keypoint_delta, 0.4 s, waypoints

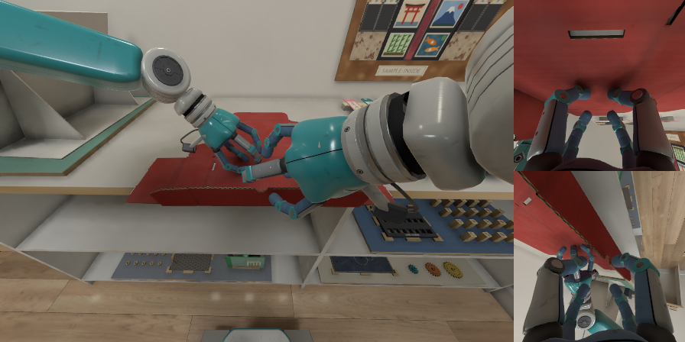R 22 165 177, -49 70 51, -86 -29 -43, 50, tips 0 -32 123, 32 0 123, 0 32 123, -31 0 123. L -14 239 309, 64 77 -1, -53 45 72, 36, tips 0 24 122, 25 0 123, 0 -25 123, -25 0 123. Base. Head 0 42. Camera 1064, 0 67 74, 100 0 0

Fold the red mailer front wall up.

R500502505500501497500500496t500500500i500500500m500500500r500500500 L499514497489507512506495491t500514504i530500503m500500500r500500500 B500500500 E500496
